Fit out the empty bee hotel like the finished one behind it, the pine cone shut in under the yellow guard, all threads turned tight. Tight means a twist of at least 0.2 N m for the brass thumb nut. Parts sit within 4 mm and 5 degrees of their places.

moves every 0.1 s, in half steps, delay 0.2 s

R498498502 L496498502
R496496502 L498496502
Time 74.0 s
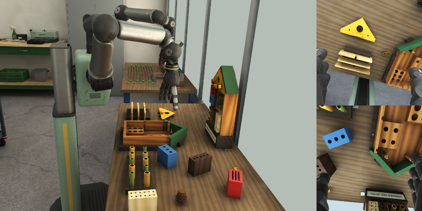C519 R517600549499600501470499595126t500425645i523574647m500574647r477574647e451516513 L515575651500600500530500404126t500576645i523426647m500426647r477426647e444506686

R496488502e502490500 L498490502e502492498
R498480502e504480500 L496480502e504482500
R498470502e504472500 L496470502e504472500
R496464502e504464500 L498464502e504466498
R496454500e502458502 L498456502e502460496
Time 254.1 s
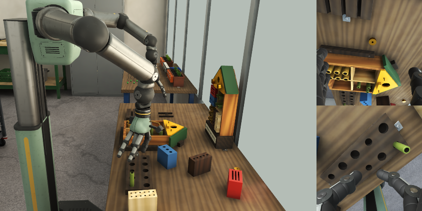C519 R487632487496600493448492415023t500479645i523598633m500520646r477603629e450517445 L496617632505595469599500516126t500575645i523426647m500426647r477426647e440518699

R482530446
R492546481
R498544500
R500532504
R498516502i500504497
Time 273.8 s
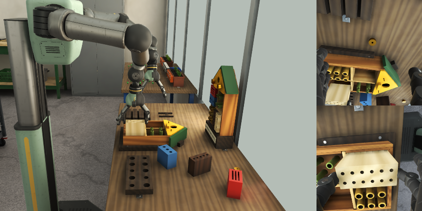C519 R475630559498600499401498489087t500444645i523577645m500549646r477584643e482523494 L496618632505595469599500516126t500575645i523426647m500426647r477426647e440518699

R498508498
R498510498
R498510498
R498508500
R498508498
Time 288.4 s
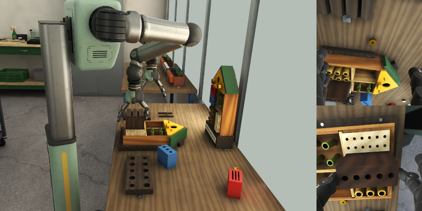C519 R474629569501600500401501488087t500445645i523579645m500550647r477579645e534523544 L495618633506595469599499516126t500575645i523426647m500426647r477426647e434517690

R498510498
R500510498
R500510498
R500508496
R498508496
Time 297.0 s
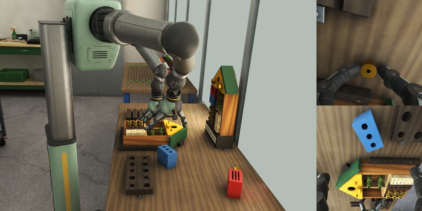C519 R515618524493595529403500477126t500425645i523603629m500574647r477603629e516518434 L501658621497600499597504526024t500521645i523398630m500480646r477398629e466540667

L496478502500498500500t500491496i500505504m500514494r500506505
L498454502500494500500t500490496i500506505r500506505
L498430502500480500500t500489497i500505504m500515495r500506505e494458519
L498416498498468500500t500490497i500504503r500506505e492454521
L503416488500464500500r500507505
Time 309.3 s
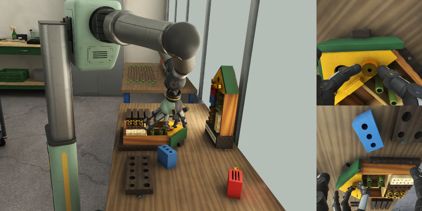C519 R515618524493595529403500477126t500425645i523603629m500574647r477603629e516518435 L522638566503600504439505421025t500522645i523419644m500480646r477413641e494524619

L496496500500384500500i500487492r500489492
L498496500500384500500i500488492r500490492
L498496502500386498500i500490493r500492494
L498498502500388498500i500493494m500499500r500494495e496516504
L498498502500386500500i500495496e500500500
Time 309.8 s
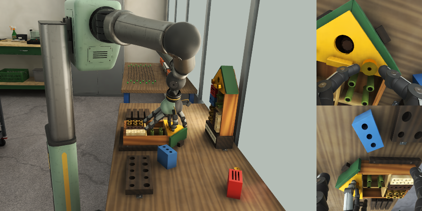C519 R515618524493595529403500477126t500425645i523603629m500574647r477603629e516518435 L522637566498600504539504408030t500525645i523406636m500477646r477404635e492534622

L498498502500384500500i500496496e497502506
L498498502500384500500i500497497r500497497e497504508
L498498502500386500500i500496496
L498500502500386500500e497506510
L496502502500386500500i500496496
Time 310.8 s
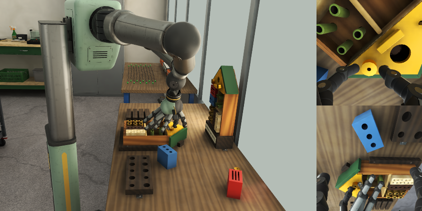C519 R515618524493595529403500477126t500425645i523603629m500574647r477603629e516518435 L522637566497600495557506582031t500525645i523401633m500476646r477400631e489540628

L498500500500474500500
Li500496496
L496498500
Lt500498500m500501500r500498498
Lt500496500m500504500
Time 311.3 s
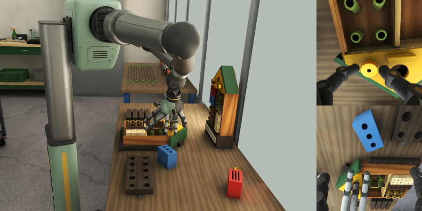C519 R515618524493595529403500477126t500425645i523603629m500574647r477603629e516518435 L522638566499600494508506599031t500525645i523401633m500476646r477400631e488542630

L498498502500502500500
Lt500499500i500496496m500501500r500497497
L498498500500504498500t500494498i500497497m500509497r500498498
L498498500500522498500t500487496i500500499m500519493r500501501
L498498502500544500500t500483493i500503502m500524490r500504503
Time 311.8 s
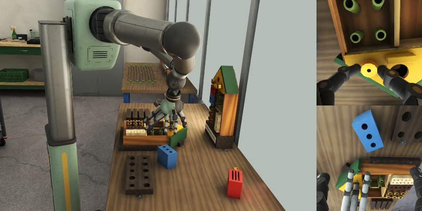C519 R515618524493595529403500477126t500425645i523603629m500574647r477603629e516518435 L522638566499600494510506599025t500522645i523402633m500479646r477401632e488541630

L498498502500572500500t500485494i500504503m500521491r500506505
L498498500500596500500t500486495i500504503m500519493r500506505e516464480
L498498500500608500500t500488496i500502501m500518494r500507505
L498498500500610500500t500489496i500501500m500516494r500504503
L496498500500610500500t500490497r500502501
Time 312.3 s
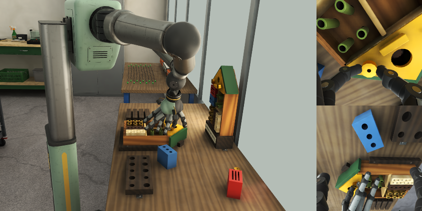C519 R515619524493595529403500477126t500425645i523603629m500574647r477603629e516518435 L522638566497600495565506576020t500520644i523410640m500481646r477407637e490537628

L496498500500610500500m500514495
L496498500500608500500t500491497i500497498
L496498500500608500500m500512496r500503502
L496498500500610500500t500492497r500505503e507484477
L496498500500610500500m500511496r500504502e504498482
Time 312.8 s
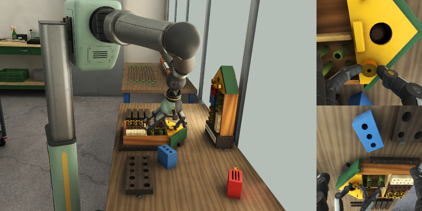C519 R515618524493595529403500477126t500425645i523603629m500574647r477603629e516518435 L522638566495600500599505485021t500520645i523415643m500481646r477411640e493527621

L496498500500610500500m500511497e501504490
L496498500500608500500r500502501e498506498
L496498500500610500500r500503501e498516504
L496500502500610500500t500492498e495520511
L496498502500610500500t500493498m500511496r500503501e497514508
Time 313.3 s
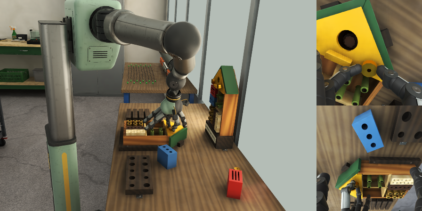C519 R515619524493595529403500477126t500425645i523603629m500574647r477603629e516517435 L522638566498600504538504408022t500520644i523415643m500481646r477416643e494525617

L496498502500610500500m500510497r500504502e500500504
L496500502500608500500t500493498m500509497
L496500502500602500500t500494498
L496498502500564500500m500508497r500501500
Li500496497
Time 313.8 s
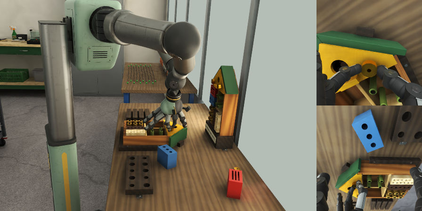C519 R515618524493595529403500477126t500425645i523603629m500574647r477603629e516518435 L522638566503600503442505419022t500520645i523415643m500481646r477422645e494526619

L498498502500504500500r500499499
Lm500510497
Lt500493498m500511497
Lt500494498i500496498m500509497
Lt500498499i500498499m500503499
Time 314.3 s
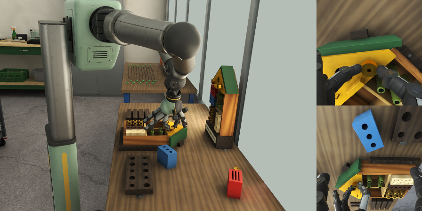C519 R515619524493595529403500477126t500425645i523603629m500574647r477603629e516518435 L522638566504600503427505432022t500520645i523416643m500481646r477422645e494523619

L496498502500498500500t500501500i500499500m500499500r500501500
hold
L498498502500492500500t500501500i500501501m500499500
L498498502500452498500t500501500m500499500
L498496502500410498500t500503500i500497498m500498500r500495498
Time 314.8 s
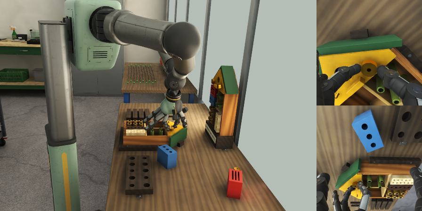C519 R515618524493595529403500477126t500425645i523603629m500574647r477603629e516518435 L522638566503600503428505431025t500522645i523415643m500479646r477423645e494523619

L498494502498390500500
L498494500498388500500i500494496r500492497
L498496500500386500500i500490493r500488493
L498496500500386500500i500486490m500499500r500485491
L498496500500384500500i500489492r500487491
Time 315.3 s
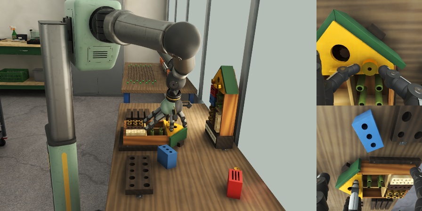C519 R515618524493595529403500477126t500425645i523603629m500574647r477603629e516518435 L522637566500600504506504400029t500524645i523414642m500477646r477416642e493530621

L498498502500386500500i500493495r500490492e496516502
L498498502500386500500i500496496r500494495e500500502
L498498504502386498500i500495496e497504506
L498498502500386500500i500495495r500498498e497506508
L498500502500386500500r500499499
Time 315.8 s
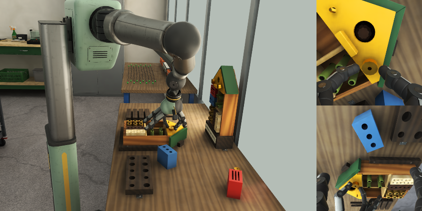C519 R515619524493595529403500477126t500425645i523603629m500574647r477603629e516518435 L522637566495600501591505459030t500525645i523402633m500477646r477399631e491536623

L498500502500386500500i500498498e495508511
L496502502500384500500e494508513
L496500502500384498500e494510513
L496502502500386500500e492514513
L496502502500384500500
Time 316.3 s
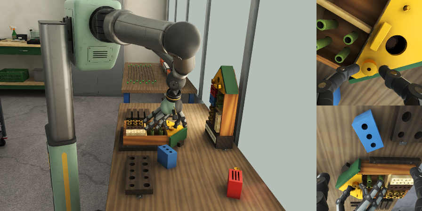C519 R515619524493595529403500477126t500425645i523603629m500574647r477603629e516517435 L522638566496600496580506560030t500525645i523397629m500477646r477398629e490538627

L496502500500392500500e493510509
L496502502500432498500
L498500502
L498498500500496500500
hold
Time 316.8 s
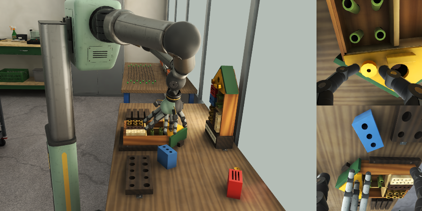C519 R515618524493595529403500477126t500425645i523603629m500574647r477603629e516517435 L522638566500600494509506599030t500525645i523397629m500477646r477398629e488541630

hold
Lt500499500m500501500
L496500502500502500500t500496500m500505500
Lt500495499i500502502m500508498r500501501
L498498502500504500500t500499500i500500501m500501500r500499500
L498498502500520500500t500499500m500502500
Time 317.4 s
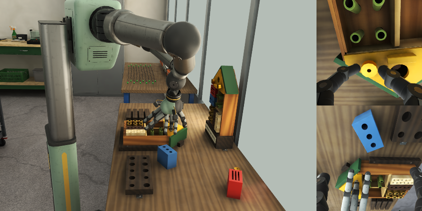C519 R515618524493595529403500477126t500425645i523603629m500574647r477603629e516517435 L522638566499600494509506599026t500523645i523397629m500479646r477398629e488542630

L498498502500544500500t500493498i500503503m500512497r500503503
L498498500500574500500t500487496i500505504m500521492r500506505e512474487
L498498500498596500500t500485494i500507506m500523490r500508506
L498498502500606500500t500487495i500507505m500519492r500507506
L498498502500608500500t500490497i500506505m500515495r500506505e517460472
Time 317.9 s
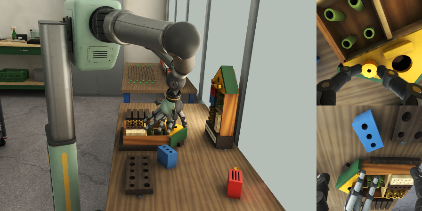C519 R515619524493595529403500477126t500425645i523603629m500574647r477603629e516518435 L522638566497600495549506587020t500520644i523402633m500482646r477402633e489539628

L498496500500610500500t500492498i500507505m500513496r500507504
L496496500500610500500t500493498i500507504m500512496
L496498500500608500500t500494498i500504503m500510496r500503502
L496498500500610500500t500495498i500503502m500508497
L496498500500610500500t500496499i500502501m500506498r500495497e504488480
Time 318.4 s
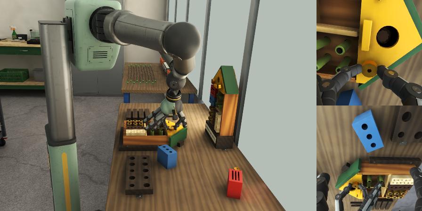C519 R515618524493595529403500477126t500425645i523603629m500574647r477603629e516518435 L522638566495600499600505505020t500520645i523412640m500482646r477414642e493529622

L496498500500610500500i500498499m500505498r500494496e499504494
L496498502500608500500i500497498e498508498
L496498502500610500500i500498498r500496497e498512500
L496500500500610500500i500498498e498518502
L496498502500610500500i500500499m500506498e497516506
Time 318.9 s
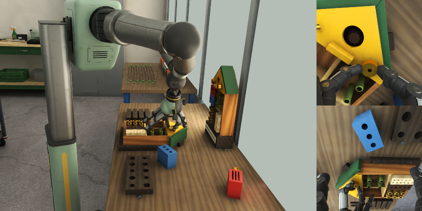C519 R515618524493595529403500477126t500425645i523603629m500574647r477603629e516518435 L522638566497600504556505418021t500521645i523411640m500482646r477410640e494526618

L496498502500610500500i500503502m500507498e497512508
L496498502500608500500t500495499i500505503
L498498502500608500500i500505503r500498498
L498498500500602500500
L496498502500566500500
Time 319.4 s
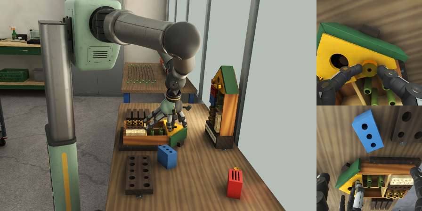C519 R515618524493595529403500477126t500425645i523603629m500574647r477603629e516518435 L522639566502600504459504409021t500521645i523414641m500482646r477411640e494527620

Lt500497499i500499499m500505499r500495497
Li500497498m500504499r500493495
L498498502500500500500t500498499i500494497m500503499r500492494
Lt500499499i500493496m500502499r500493495
Lt500499500i500496497m500502500r500496497
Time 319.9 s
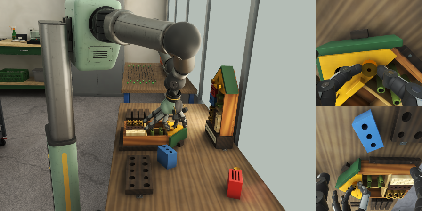C519 R515619524493595529403500477126t500425645i523603629m500574647r477603629e516518435 L522639566504600503428505431021t500520645i523415641m500481646r477410639e494522619

Lt500499500i500502501m500501500r500499500
Lt500499500i500505503m500500501r500503502
Lt500501500m500499500
L498498500500492500500
L498498500500452500500t500502500m500499499
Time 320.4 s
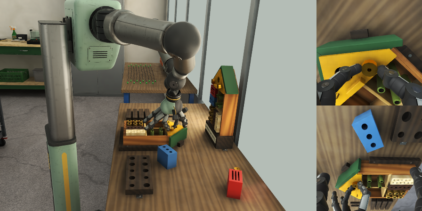C519 R515618524493595529403500477126t500425645i523603629m500574647r477603629e516518435 L522638566504600503428505431023t500521645i523413640m500480647r477409639e494522618

L498496500500410498500t500503500m500497500r500498499
L498496500500390498500m500497500
L498494502500386500500
L498494502500384500500i500492495r500493495
L498496500500384500500i500488492r500492494
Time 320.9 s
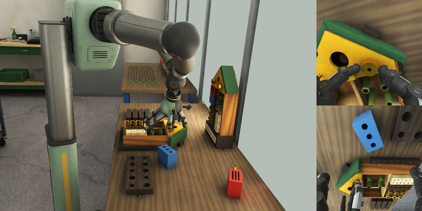C519 R515618524493595529403500477126t500425645i523603629m500574647r477603629e516518435 L522638566501600505485505401029t500524645i523414641m500478647r477410640e494527620

L498498502500386500500i500487491r500490492
L496498502500386498500i500490493r500495496e493522507
L496498502500386498500i500494495r500496496e497508506
L498498502500384500500r500496497e497504506
L498498502500386500500i500498498e497502508
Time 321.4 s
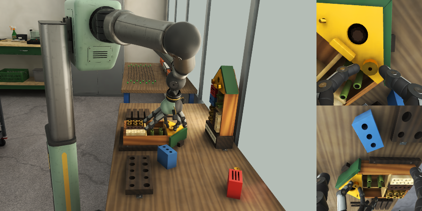C519 R515619524493595529403500477126t500425645i523603629m500574647r477603629e516518435 L522637566496600502580505440030t500525645i523399631m500477647r477401633e491536622

L498498502500386500500i500497497e495508511
L498500502500384500500r500498498e494508513
L496502502500386500500e492512515
L496502502500386498500i500496496
L496502502500386498500i500497497e492514515
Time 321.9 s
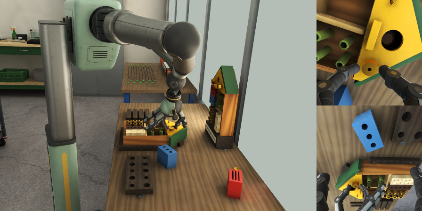C519 R515619524493595529403500477126t500425645i523603629m500574647r477603629e516517435 L522638566495600497591506542030t500525645i523400632m500477647r477398630e490538626

L496502502500384500500
L498500500500394500500e491516509
L496502502500432500500i500497498
L498500502
Li500497497
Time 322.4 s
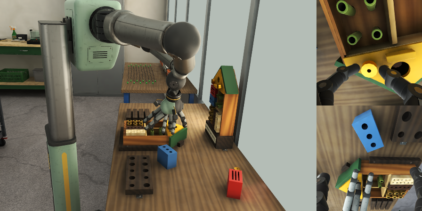C519 R515618524493595529403500477126t500425645i523603629m500574647r477603629e516518435 L522638566499600494514506599030t500525645i523401632m500477647r477398629e488543630

hold
Lt500498500i500499499m500502500
Le504488498
Lt500493498i500502502m500511497r500502502
Lt500498500i500499500m500501500r500499500
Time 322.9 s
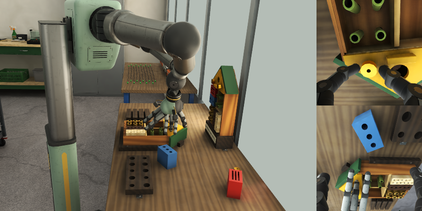C519 R515619524493595529403500477126t500425645i523603629m500574647r477603629e516518435 L522639566499600494509506599029t500524645i523398629m500478647r477398629e487543630

L496498500500504500500t500497499i500500501m500504499e504490496
L498498502500520500500t500492498i500503503m500512496r500503502e509476495
L498498502500544500500t500490497i500507506m500516494r500507506
L498498502500574500500r500508507
L498498502500596500500i500506505m500514495r500506505
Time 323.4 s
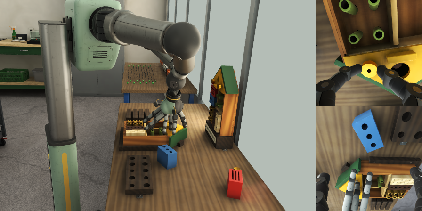C519 R515618524493595529403500477126t500425645i523603629m500574647r477603629e516518435 L522638566499600494520506598021t500520644i523399631m500481646r477401632e489539630

L498498500500606500500t500493498i500506505m500512496r500505504
L498498500500610500500i500506505m500511497r500504503
L498498500500610500500t500494498m500510497r500503502
L498498500500610500500t500495498i500503502m500509497
L498498500500608500500t500495499m500508498
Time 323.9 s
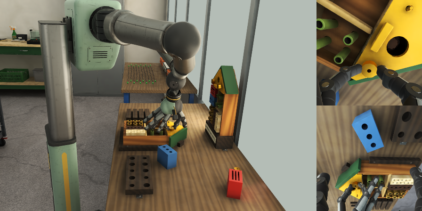C519 R515618524493595529403500477126t500425645i523603629m500574647r477603629e516518435 L522639566495600497590505543021t500520644i523408638m500482646r477409639e492532624

L498498500500610500500t500496499i500499499m500507498e507478475
L496498500500608500500i500497498e504496482
L496498500500608500500i500496497m500506498r500499499e501502488
L496498500500610500500t500497499i500494496m500505498r500498498e501504490
L496500500500610500500i500494496e496520504
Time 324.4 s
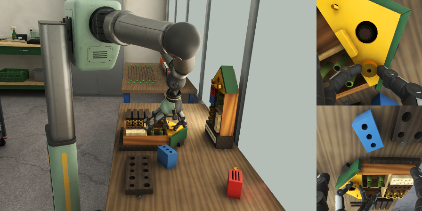C519 R515618524493595529403500477126t500425645i523603629m500574647r477603629e516518435 L522639566496600502584505447021t500520645i523413641m500481646r477411640e494525618

L496500500500610500500t500498499i500494496r500500499e495524508
L496498502500608500500t500497499i500496497m500506498r500501501e497516506
L496498502500610500500t500495499i500499499m500508498r500503502e500502504
L496498500500612500500t500494498i500501501m500510497r500506503e500498504
L496498500500608500500i500502501r500505503
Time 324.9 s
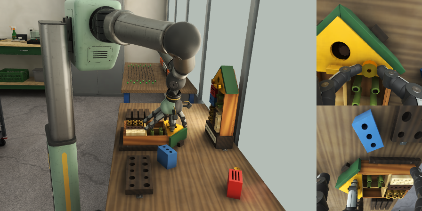C519 R515618524493595529403500477126t500425645i523603629m500574647r477603629e516518435 L522639566500600504499504400022t500521645i523407637m500481646r477410639e494528619

L496498502500600500500i500502501m500509497r500506503
L496498502500566500500t500495499m500508498r500505503
L496498502500524500500t500496499i500504502r500503502
Lm500507498r500501500
Lt500497499i500503502m500507498r500498499
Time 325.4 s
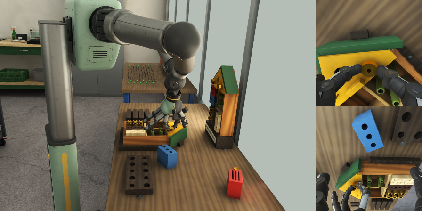C519 R515619524493595529403500477126t500425645i523603629m500574647r477603629e516517435 L522639566504600503428505431021t500520645i523410639m500481646r477418643e494524619

Li500502501m500506498r500496498
Lt500498499i500500499m500505498r500495497
Li500498498r500495497
L496498502i500496497r500495497
Lt500496499i500497499m500507498r500497498
Lt500494498i500501501m500510497r500502501
Li500505503m500511496r500506503
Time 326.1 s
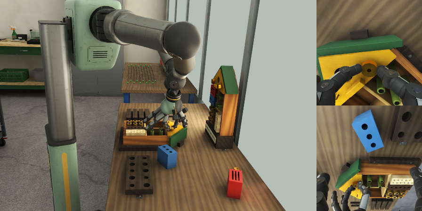C519 R515619524493595529403500477126t500425645i523603629m500574647r477603629e516517435 L522639566504600503428505431022t500520645i523411639m500481646r477412640e494524619

Li500507504r500507504
L496498502t500497499i500502501m500505498r500502501
Lt500501500i500496498m500499500r500496498
L496498502500498500500
Lt500501500m500499500
L498498502500474500500t500501500
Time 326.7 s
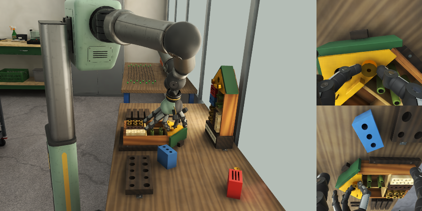C519 R515618524493595529403500477126t500425645i523603629m500574647r477603629e516517435 L522639566504600503428505431023t500521644i523414641m500480646r477415641e494524619

L498496502500430500500t500502500m500499500
L498494500500398498500t500503500m500498500
L498494500500388498500
L498496502500386500500i500498499r500498498
L498496502500386500500i500492494m500499500r500491494
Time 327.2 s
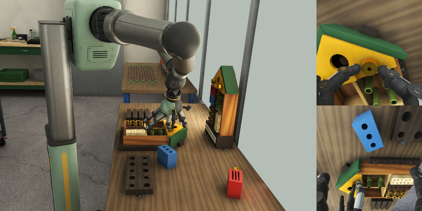C519 R515618524493595529403500477126t500425645i523603629m500574647r477603629e516517435 L522638566501600504475505403027t500523645i523412640m500478646r477413640e493528620

L498496502500386500500t500501500i500490492m500499500r500489493
L498496502500384500500i500490492r500489492e496518504
L498498502500384500500i500493494r500493495e498506504
L498498500500384498500r500497497e497504506
L498498500500384498500i500497498r500496496e497502508
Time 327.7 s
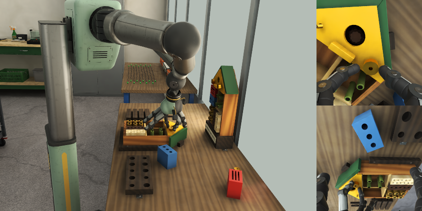C519 R515619524493595529403500477126t500425645i523603629m500574647r477603629e516518435 L522637566496600503573505432030t500525645i523401632m500477646r477401632e491536622

L498498502500384500500r500498498
L498498502500384500500e495506511
L496502502500386500500
L498502502500386500500e492510515
L496504502500386500500e492510515
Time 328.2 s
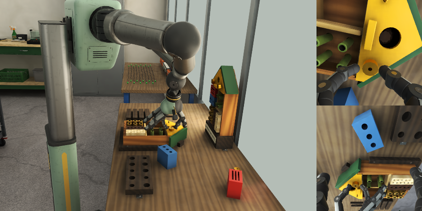C519 R515618524493595529403500477126t500425645i523603629m500574647r477603629e516517435 L522637566495600498595505532030t500525645i523397629m500477646r477398629e490538625

L496502502500384500500e490514517
L496502502500386500500e493512511
L496500502500410500500
L496500502500456500500
hold
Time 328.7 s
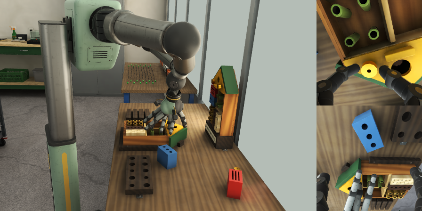C519 R515618524493595529403500477126t500425645i523603629m500574647r477603629e516518435 L522638566499600494520506598030t500525645i523397629m500477646r477398629e488541630

hold
L498498500500500498500
hold
L498498502500500500500
Lt500497500m500503500
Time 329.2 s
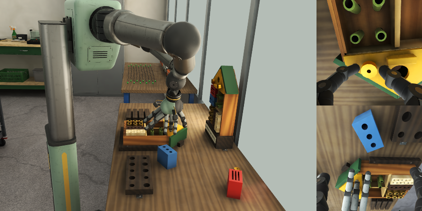C519 R515618524493595529403500477126t500425645i523603629m500574647r477603629e516518435 L522639566500600494509506599030t500525645i523397629m500477646r477398629e487543630

Lt500499500
L496498500500502500500t500491498i500502502m500514496r500503503
Lt500498500i500500499m500502500r500499500
L498498502500512500500t500497500i500500499m500505499r500500499
L498498504500530500500t500492497i500502502m500514495r500502502
